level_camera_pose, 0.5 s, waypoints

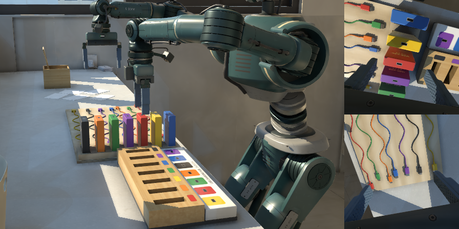R -256 244 1688, 2 99 -11, -96 -1 -27, 110. L -82 292 1235, 1 100 0, 27 0 -96, 86. Base. Camera 431, 0 25 97, 100 -1 0
R436561672502599489404499473110 L479573559501600500527500404086 B500500500

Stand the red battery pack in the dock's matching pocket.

L479586560501600500528500404086
